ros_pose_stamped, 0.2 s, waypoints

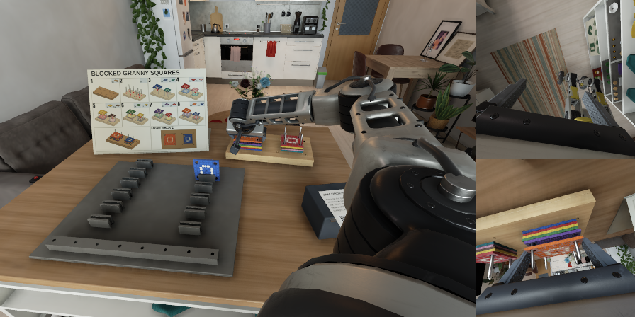R 479 -649 72, 32 -63 -71, 89 45 0, 97. L 290 330 241, 0 0 -100, 0 -100 0, 110. Base. Head -53 34. Camera 93 -71 448, 49 -66 -56, -80 -60 0
right_pose: {position: {x: 0.4788, y: -0.6491, z: 0.0720}, orientation: {x: 0.485, y: 0.787, z: -0.198, w: 0.326}}
right_gripper: {position: 0.0970}
left_pose: {position: {x: 0.2902, y: 0.3297, z: 0.2407}, orientation: {x: -1.000, y: 0.000, z: -0.001, w: 0.000}}
left_gripper: {position: 0.1100}
base: {forward: 0.0000, left: 0.0000, turn_left: 0.000}
head: {pan: -0.932, tilt: 0.596}

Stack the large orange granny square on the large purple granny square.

right_pose: {position: {x: 0.4788, y: -0.6491, z: 0.0690}, orientation: {x: 0.484, y: 0.787, z: -0.198, w: 0.326}}
right_gripper: {position: 0.0870}
left_pose: {position: {x: 0.2903, y: 0.3296, z: 0.2408}, orientation: {x: -1.000, y: 0.000, z: 0.000, w: 0.000}}
head: {pan: -0.930, tilt: 0.595}
